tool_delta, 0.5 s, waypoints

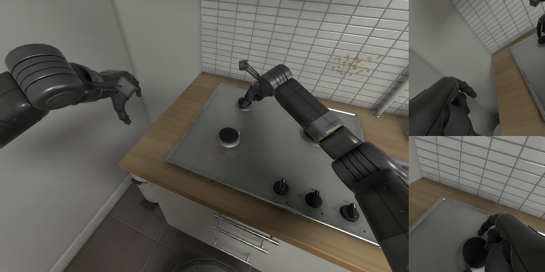R 161 450 601, -37 91 17, 41 0 91, 43, tips 15 7 119, 15 86 120, 6 44 74, -10 40 65, -22 40 58. L -190 302 383, 3 97 24, -14 24 -96, 52, tips 15 -1 125, 15 -93 125, 6 -43 74, -10 -40 66, -22 -39 60. Base. Head 0 45. Camera 655, 0 74 67, 100 0 0

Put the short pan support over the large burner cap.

R517500461500500500501t500500500i500499500m500500500r500500501l501500501 L500500500t500500500i500501500m500500500r500500500l500500500 B500500500
